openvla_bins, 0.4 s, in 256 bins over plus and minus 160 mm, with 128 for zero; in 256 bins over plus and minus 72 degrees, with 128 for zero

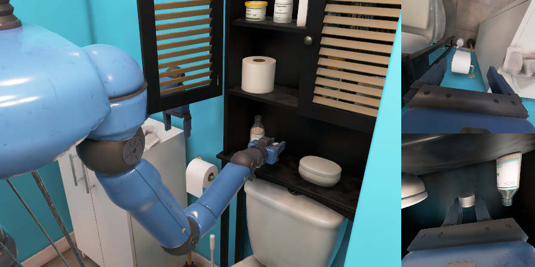R 265 37 1251, 61 -23 76, -79 -26 56, 31. L -91 -11 1423, 1 89 45, -77 -28 58, 94. Camera 1576, -2 -89 -45

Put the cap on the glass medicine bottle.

109 63 141 134 129 124 4 128 128 128 128 128 128 255
